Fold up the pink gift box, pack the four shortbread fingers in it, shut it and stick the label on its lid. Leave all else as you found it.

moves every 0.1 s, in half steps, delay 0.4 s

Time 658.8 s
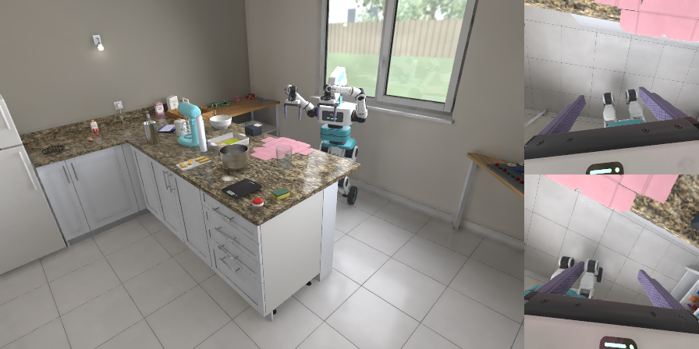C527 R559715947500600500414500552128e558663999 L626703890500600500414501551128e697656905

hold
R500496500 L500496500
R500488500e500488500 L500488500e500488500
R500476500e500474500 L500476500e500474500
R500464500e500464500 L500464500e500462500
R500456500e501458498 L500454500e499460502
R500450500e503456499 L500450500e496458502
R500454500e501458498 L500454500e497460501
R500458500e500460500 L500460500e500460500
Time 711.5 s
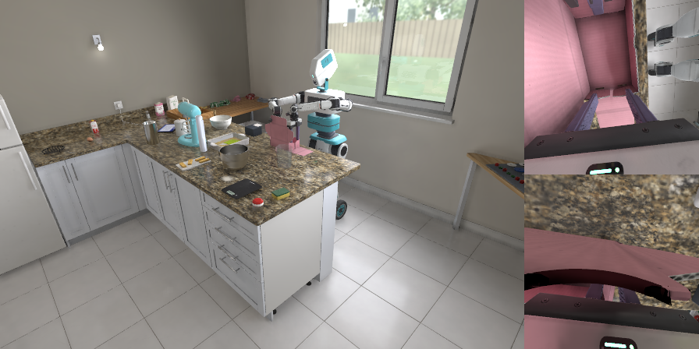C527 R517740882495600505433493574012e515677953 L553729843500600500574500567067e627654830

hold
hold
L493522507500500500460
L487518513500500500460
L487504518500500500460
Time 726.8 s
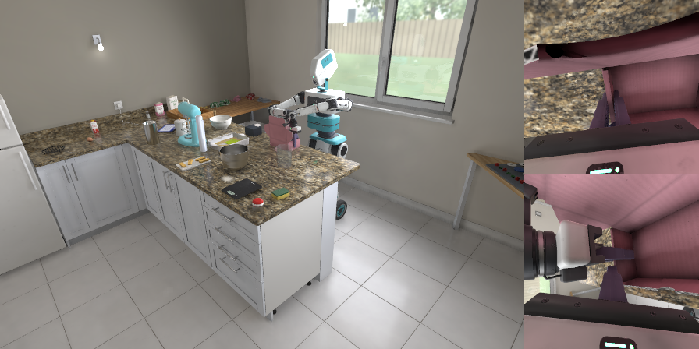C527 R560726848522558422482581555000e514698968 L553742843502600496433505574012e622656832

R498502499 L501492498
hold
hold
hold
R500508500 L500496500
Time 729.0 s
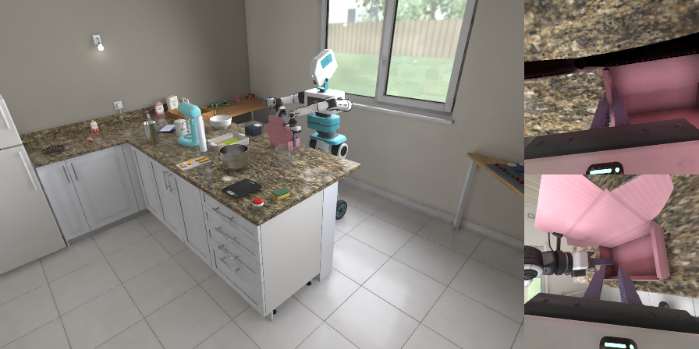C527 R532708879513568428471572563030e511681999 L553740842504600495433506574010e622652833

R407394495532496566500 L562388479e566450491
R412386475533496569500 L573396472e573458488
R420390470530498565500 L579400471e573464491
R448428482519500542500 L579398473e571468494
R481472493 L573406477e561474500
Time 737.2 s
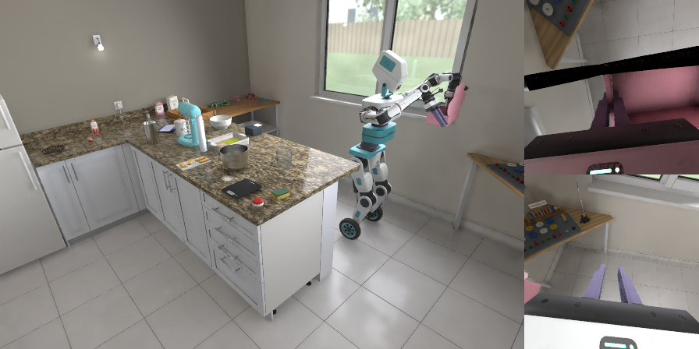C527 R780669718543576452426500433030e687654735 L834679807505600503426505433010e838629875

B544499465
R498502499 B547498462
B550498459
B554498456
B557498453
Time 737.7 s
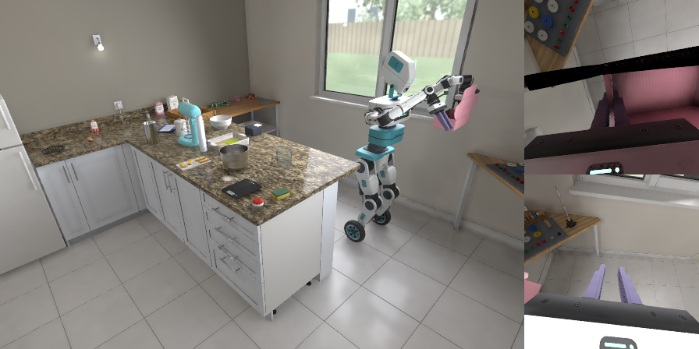C527 R776669697538576448419500442030e685654724 L839679780505600503419505441010e851629846

B560497451
B563497449
B565497448
L499500497 B567497446
B569496444
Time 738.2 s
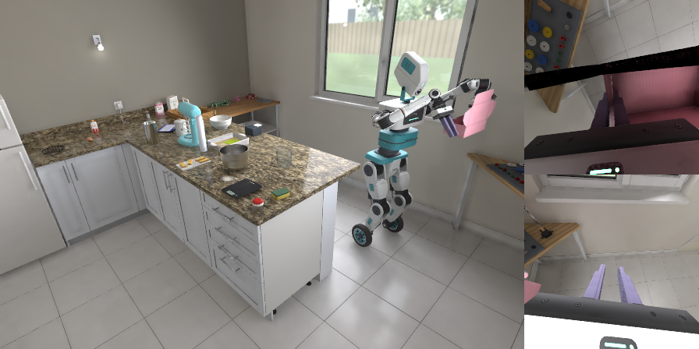C527 R766669668529576442410500456030e681655708 L842679738505600502411505455010e865629800

R498500499 B571496442
B572496442
B573496441
B573496440
B574496439
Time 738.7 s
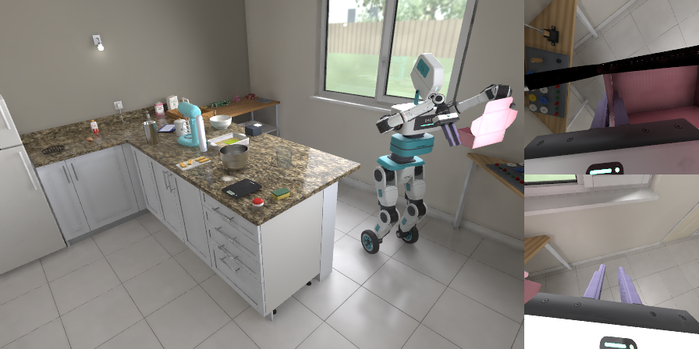C527 R747669633516576437403500475030e672654690 L836679686505600501403505475010e871629741

B575496439
B575496440
B574496440
B574496440
B573496440
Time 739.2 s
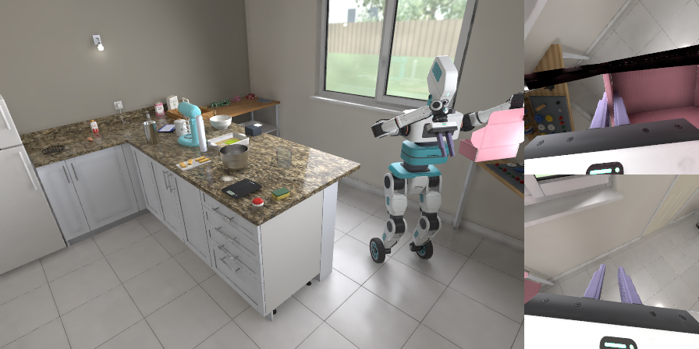C527 R718669600501576435400500498030e658654673 L817679632505600500400505497010e864629677

B572496442
B570496443
B569496444
B567496446
B565497448
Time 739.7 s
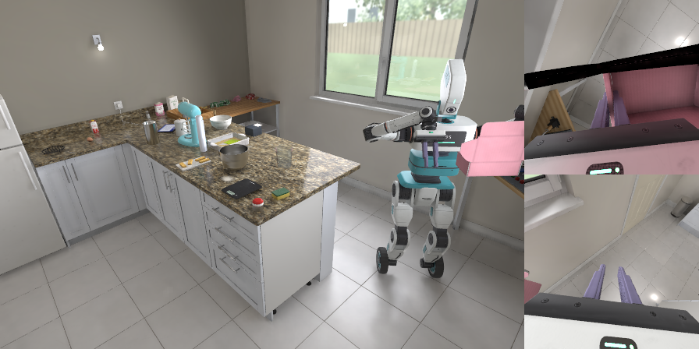C527 R679669573485576437403500523030e640655659 L782679579505600498403505522010e842629617

B562497449
B559498451
B556498454
B553498457
B550498460
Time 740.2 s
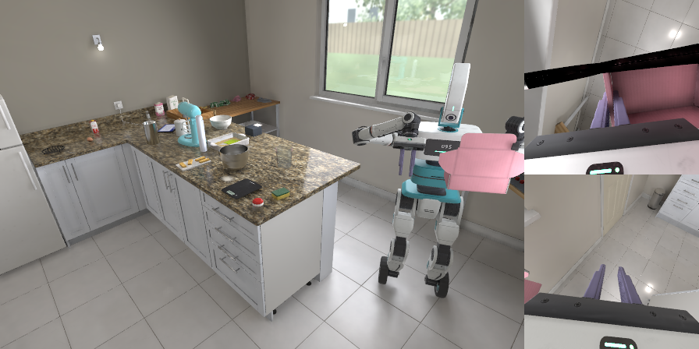C527 R645669559474576441409500541030e622655651 L748679546505600497409505540010e811629568

B547498462
B544498465
B539499468
B535499471
R503498499 L503498502 B531500475
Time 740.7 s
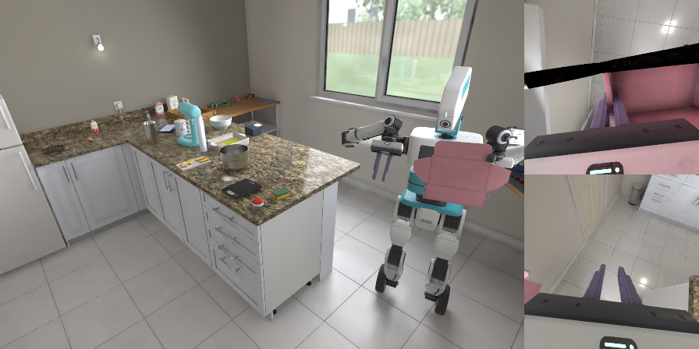C527 R614669553465576446417500555030e607655647 L713679522504600497416505555010e780629535

B527500478
B523500482
B518499485
R502500501 L502500501 B513500489
B509500493
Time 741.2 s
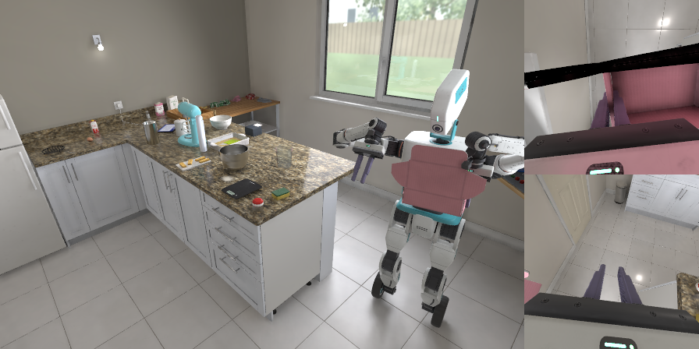C527 R593669551459577450423500564030e597654646 L688679510504600496423506564010e757629516

B505500496
hold
hold
hold
hold
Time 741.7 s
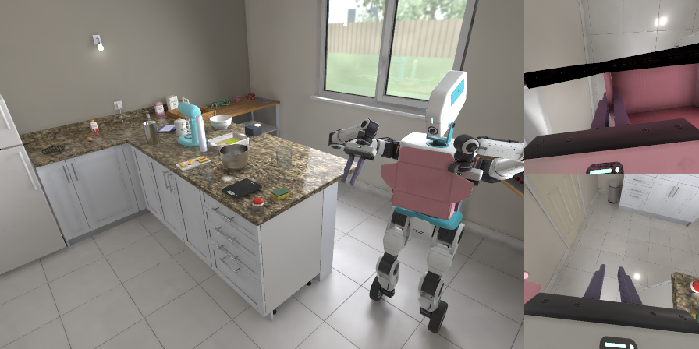C527 R585669551457576452426500568030e593654645 L678679506504600496426505567010e749629510

hold
hold
hold
B501500500
B503500499
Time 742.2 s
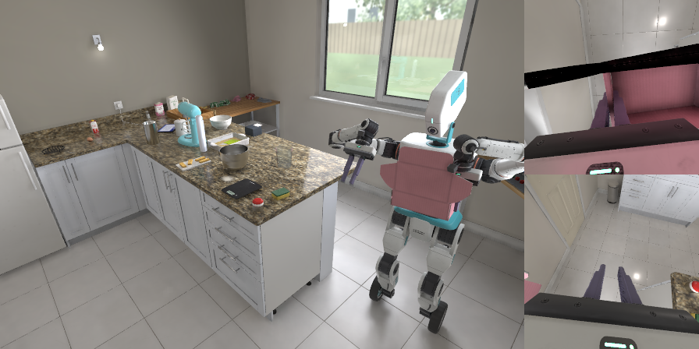C527 R584669551456576453426500568030e593654645 L678679506504600496426505567010e749629510

B507500498
B511500496
B515500495
B519500494
B522500493
B526500492
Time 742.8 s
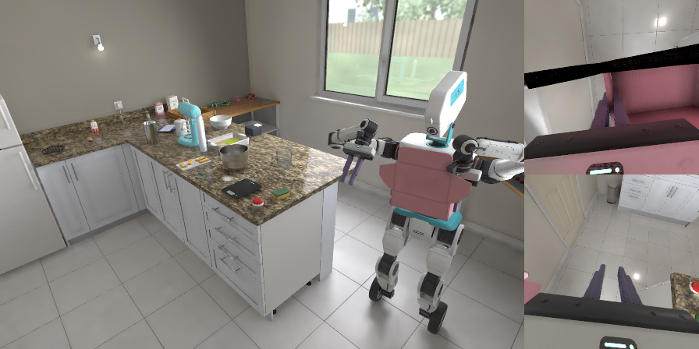C527 R582669550456576453427500568030e591654644 L675679504503600496427505568010e746629508

B529500491
B532499490
B535499489
B539500488
B542500486
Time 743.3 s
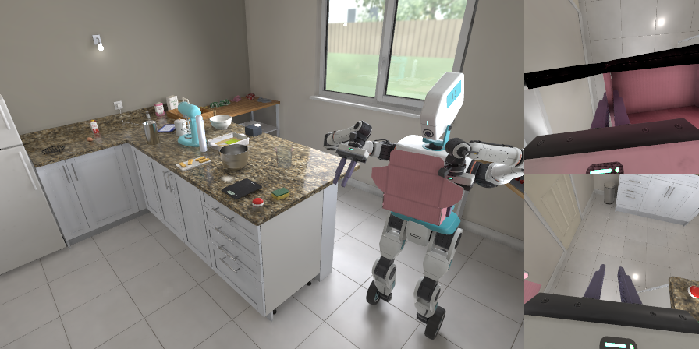C527 R571669545455576454429500570030e583654638 L663679496503600496429505570010e734629498

B545499485
B548499485
B551499484
B553499483
B555499483
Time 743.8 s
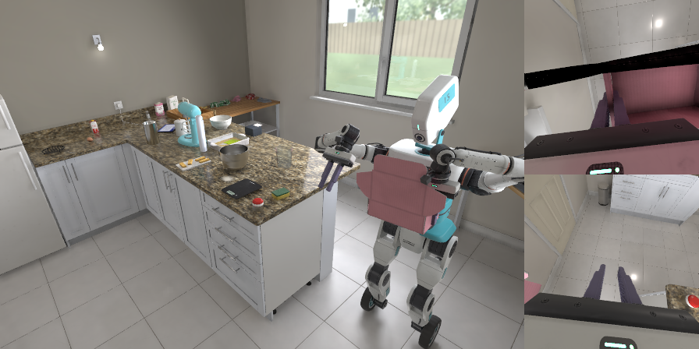C527 R550669535452576457433500574030e569654630 L639679482503600496432505574010e713629481

B558499482
B561499481
B563499480
B565499479
B566499479
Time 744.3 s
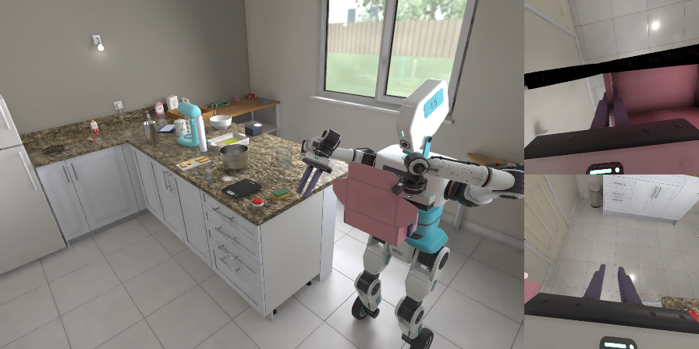C527 R527669526450576459437500578030e549654618 L612679468503600495437505577010e683629461

R499500502 B568499478
B570499478
B571498477
B572498477
B573498477
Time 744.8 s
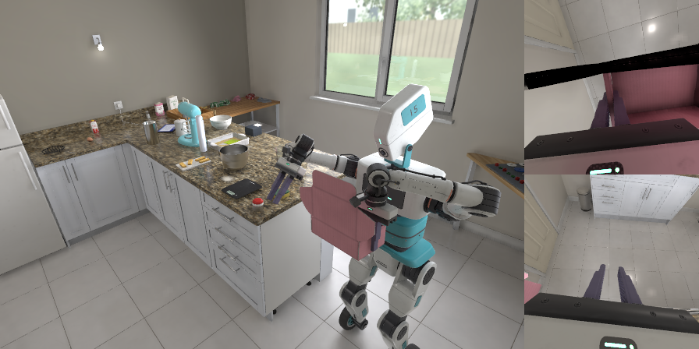C527 R494669517447576464444500583030e524654606 L575679451502600495443505582010e645629439

B574499477
B575499476
B576498476
B576498476
B576498476
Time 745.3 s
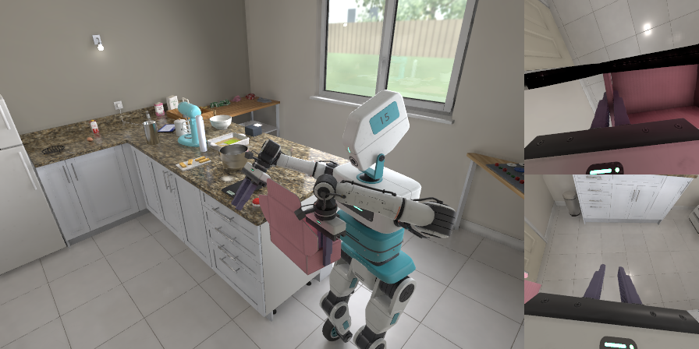C527 R458669509444576468451500587030e495654596 L532679437502600495451505587010e601629419

B576499476
B575499476
B575498476
B575498476
B574498477
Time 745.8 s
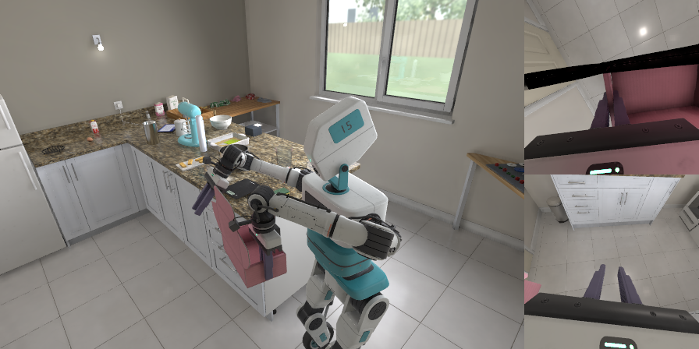C527 R419669504441576474459500591030e464654587 L486679426502600495459505591010e553629401

B573498477
B572499477
B570499477
B569499478
B567498479
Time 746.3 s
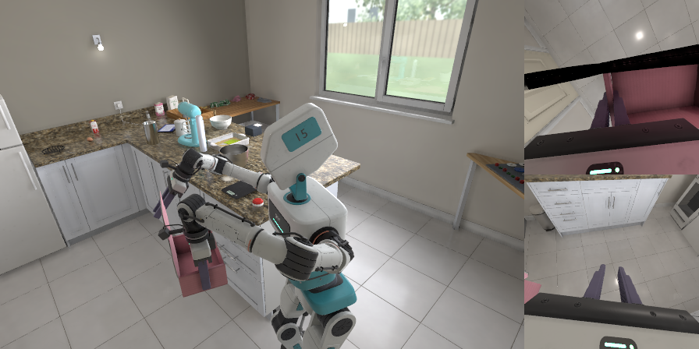C527 R380669503439576479468500595030e433654582 L440679419501600495467505594010e504629388

B566499479
B564499480
B562499480
B559499481
R500500500 B557499482
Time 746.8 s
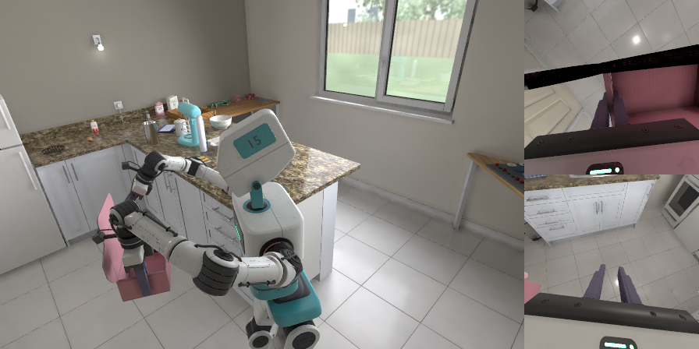C527 R345669506438576484476500597030e404654579 L398679416501600495475505597010e459629381

B555499483
B552499484
B549499484
B547499485
B544500486
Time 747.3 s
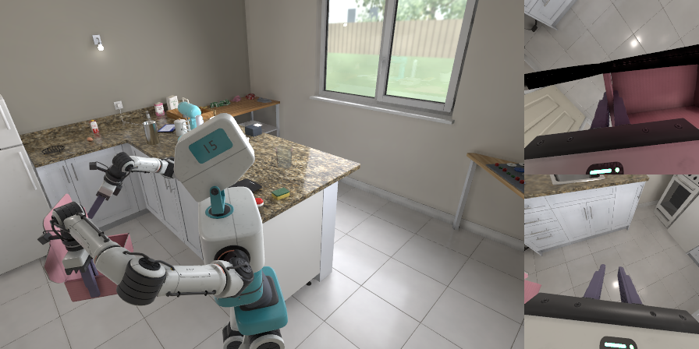C527 R312669510436576489483500599030e379654579 L358679417500600495483505598010e420629377

B541500487
B537500488
B534499489
B531499490
B527500492
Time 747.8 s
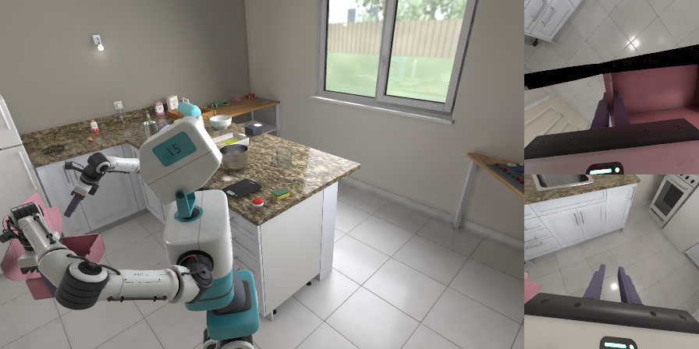C527 R291669514436577492488500599030e360654580 L333679419500600495488505599010e389629376

B524500493
B520500494
B517500494
B513500495
B509500497
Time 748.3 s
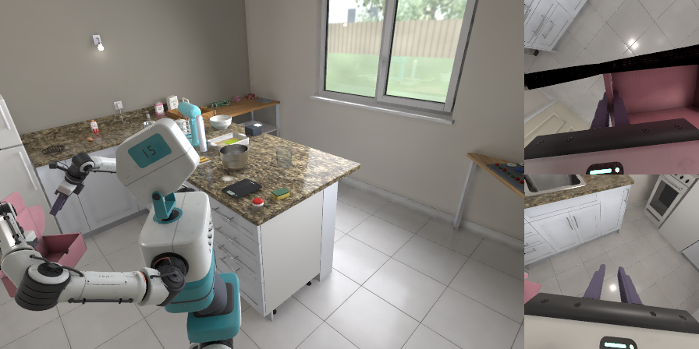C527 R276669518436577495492500600030e347654581 L314679421500600495491505599010e369629376

B506500499
B503500499
B503500496
B507500490
R500500500 B513500483
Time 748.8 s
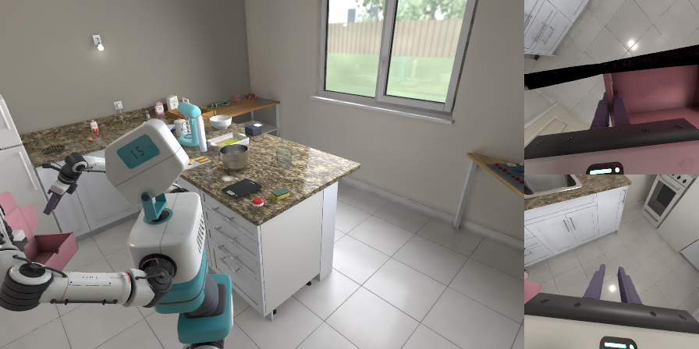C527 R270669520436576496493500600030e342654582 L307679423500600495493505600010e361629377

B519500476
R499502502 B525499469
L499500502 B530499462
L498500503 B534499456
R498502503 B538498450
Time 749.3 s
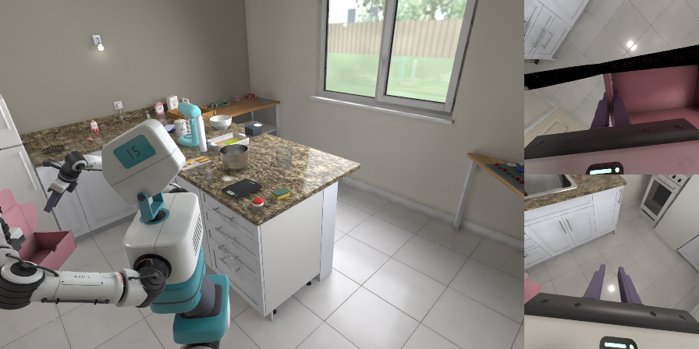C527 R268669526435576499498500600030e342654585 L300679428499600495498505600010e351629379

B542497444
B547497439
B550497435
L499500502 B553497430
B556497426
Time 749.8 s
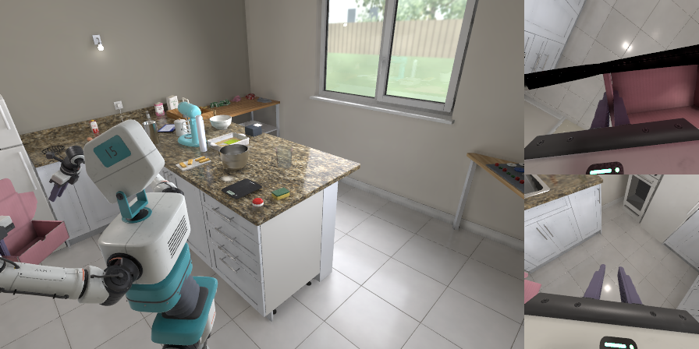C527 R260669553436576510516500599030e343655598 L273679450499600495515505599010e316629393

B559496423
R501500503 B561495421
B562495419
L501500503 B563495418
B564495417
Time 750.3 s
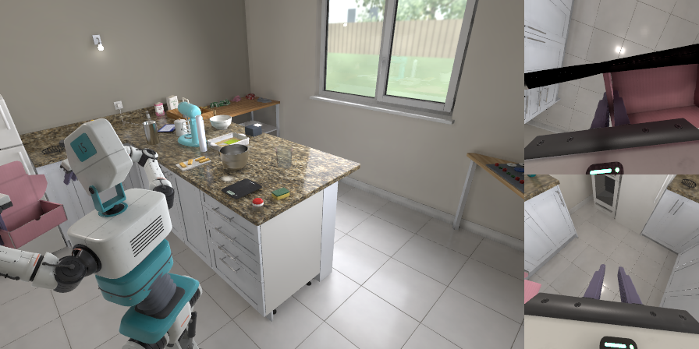C527 R256669595441576527542500591030e348655615 L241679492497600495541505591010e267629426

B564495416
B563495416
B562495418
B562496420
B560496422
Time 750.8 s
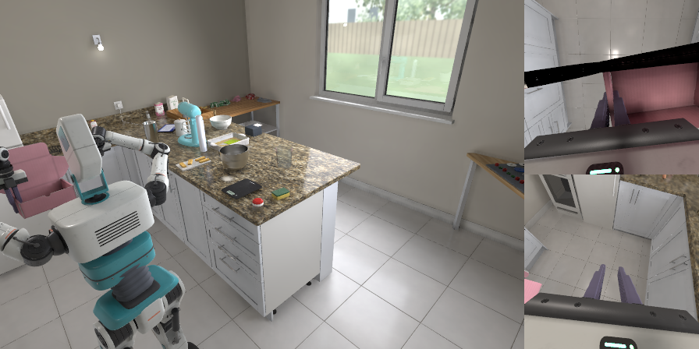C527 R266669643452576544568500574030e360655634 L220680550496600496567505574010e224629479

B558496424
B555496428
B552497432
L501498498 B548497437
B544497442
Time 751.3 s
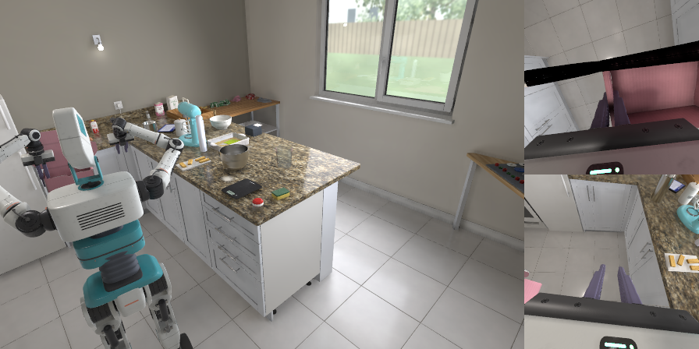C527 R289669684468576556587500550030e377655647 L217680609495600498586505550010e200629540

B541498447
R499500497 L501498498 B537499452
B532499458
B526499465
R501498498 B521499472
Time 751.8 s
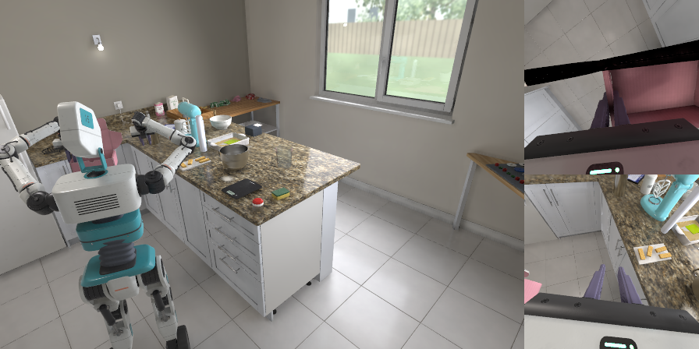C527 R318669712483576562596500526030e392655653 L230679657494600499596506527010e195629591

L499498497 B516500479
R498498499 B511500486
R496498500 L497500498 B506500493
hold
hold
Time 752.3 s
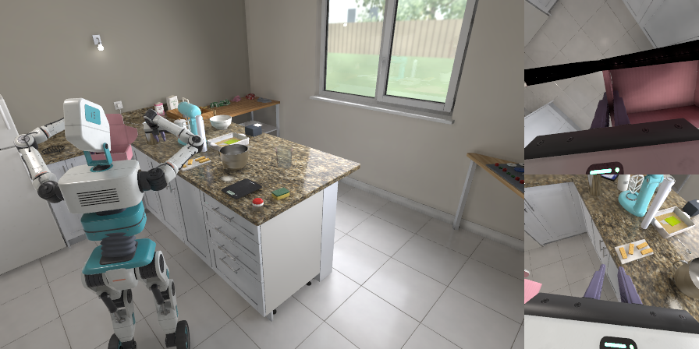C527 R332669721490577564599500516030e400655655 L238679676494600500599506516010e197629618

R501500498
hold
hold
hold
hold
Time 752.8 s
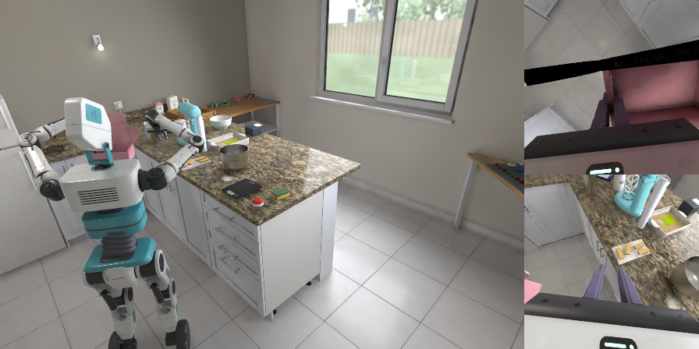C527 R333669722490576564599500515030e400654656 L239679678495600500599505515010e197629620

B501500497
B504500490
B509500480
B514500470
R503502502 B518499461
L503500502 B522499453
B525499445
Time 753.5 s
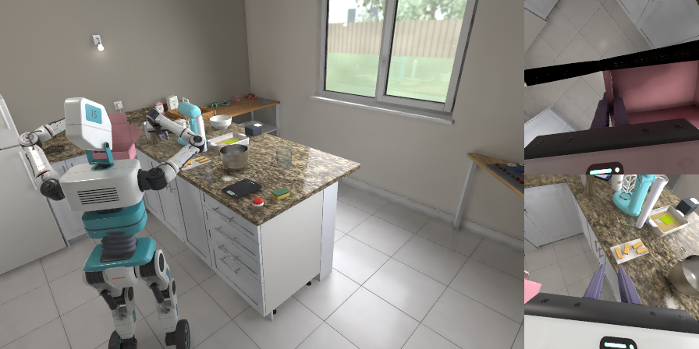C527 R337669722492576564599500512030e403654655 L242679681495600500599505512010e198629625

B528498438
B530498432
R503500499 B532498427
B534498423
B536497421
